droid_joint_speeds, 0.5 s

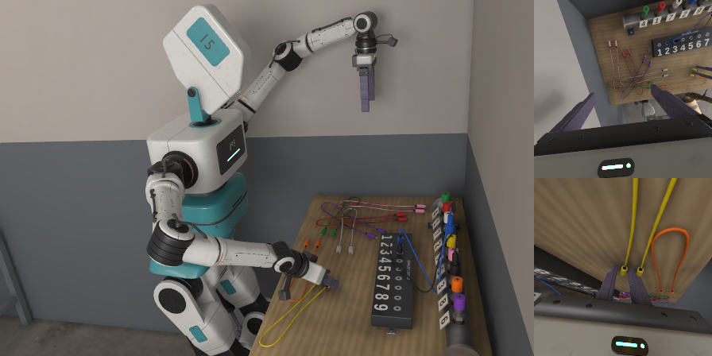R joints 86 63 -118 112 -81 19 -31, 456 -145 817, 31 64 -70, -90 43 0, 27. L joints 141 28 -134 52 133 -106 13, 517 323 1216, 0 0 -100, 0 -100 0, 128. Torso joints 342. Base. Camera 746 -1303 1659, -33 86 -39, 94 31 -11

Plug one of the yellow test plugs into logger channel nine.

[-0.01, 0.00, 0.00, 0.00, 0.01, -0.01, -0.02, 1.00, 0.00, 0.00, 0.00, -0.01, 0.00, 0.00, 0.00, 0.00, 0.000, 0.000, 0.000, 0.000]
